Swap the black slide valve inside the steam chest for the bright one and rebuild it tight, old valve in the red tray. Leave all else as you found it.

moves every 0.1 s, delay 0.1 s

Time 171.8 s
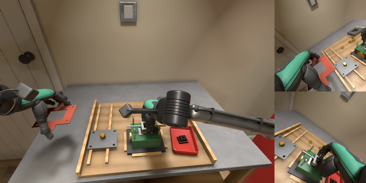C535 R512596331488599511490488599029t514525624i524569625m507569625r490543556l478542551e603561282 L443579324520597511497511401096t516514621i521400626m504386623r488387619l472400605e375550232

R497503502501500501500
R496501504498500498500
R495500504496500496500
R496500504494500493500
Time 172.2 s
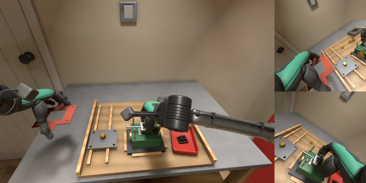C535 R511597332489599510490489599029t514524624i524568625m507568625r490543556l478542551e602562283 L443579324520597511497511401096t516514621i521400626m504386623r488387619l472400605e375550232

R496500503493500491500
R497501502493500491500 Lt495492502m502512503
R498502501494500493500
R501503500497500497500
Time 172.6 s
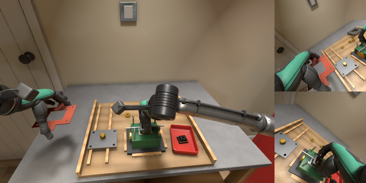C535 R510598333500600501490499599029t515524624i524568625m506568625r490543556l478542551e597561288 L443579324520597511497511401096t516515621i521401626m505386623r488387619l472400605e375550232

R502503499500500501500
R503503499 Li500502501m500510502
R502503499
hold
